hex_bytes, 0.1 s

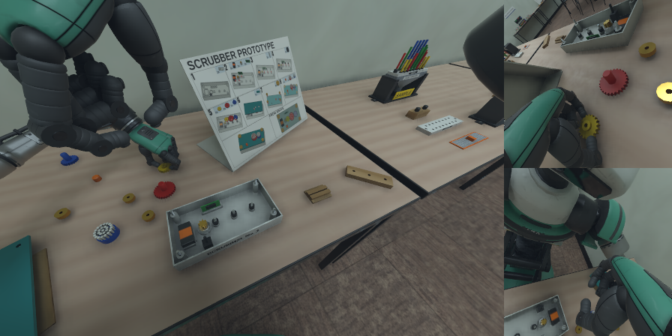R -106 96 133, 0 100 -1, -41 -1 -91, 10, tips 18 29 106, 17 65 108, 6 43 74, -10 40 66, -22 39 60. L -261 373 356, 1 100 0, -98 1 22, 20, tips 17 -21 106, 17 -69 108, 6 -43 74, -10 -41 66, -21 -39 60. Base. Head 0 26. Camera 370, 0 72 69, 100 0 0

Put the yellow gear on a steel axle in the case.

800800800800800800E58800800800800800800800800800800800800800800800800800800800800800CFB8008008008008008008008007F38008007F38008007F3800800800800800
